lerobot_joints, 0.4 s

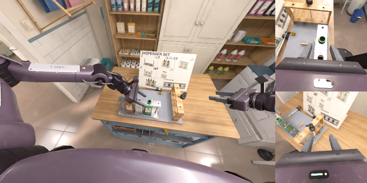R joints 139 114 -122 122 -66 13 -112, 448 -347 1133, 59 49 -65, 64 -77 0, 50. L joints 103 50 -119 118 -26 17 -109, 427 10 1049, 1 -73 -68, -100 0 -1, 56. Torso joints 808. Base. Camera 129 9 1512, 61 8 -79, 13 -99 0
{"right_j1.pos": 139.5, "right_j2.pos": 114.4, "right_j3.pos": -122.4, "right_j4.pos": 122.4, "right_j5.pos": -66.2, "right_j6.pos": 12.9, "right_j7.pos": -112.2, "right_grip.pos": 45, "left_j1.pos": 103.4, "left_j2.pos": 50.3, "left_j3.pos": -118.9, "left_j4.pos": 117.8, "left_j5.pos": -25.7, "left_j6.pos": 16.8, "left_j7.pos": -108.6, "left_grip.pos": 51, "t1.pos": 808.1, "forward.pos": 0.0, "left.pos": 0.0, "turn_left.pos": 0.0}

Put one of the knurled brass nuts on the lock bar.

{"right_j1.pos": 139.5, "right_j2.pos": 114.2, "right_j3.pos": -122.6, "right_j4.pos": 122.3, "right_j5.pos": -66.0, "right_j6.pos": 12.9, "right_j7.pos": -112.2, "right_grip.pos": 45, "left_j1.pos": 104.4, "left_j2.pos": 43.2, "left_j3.pos": -115.1, "left_j4.pos": 111.3, "left_j5.pos": -25.1, "left_j6.pos": 14.5, "left_j7.pos": -98.3, "left_grip.pos": 32, "t1.pos": 808.0, "forward.pos": 0.1, "left.pos": 0.0, "turn_left.pos": 0.0}
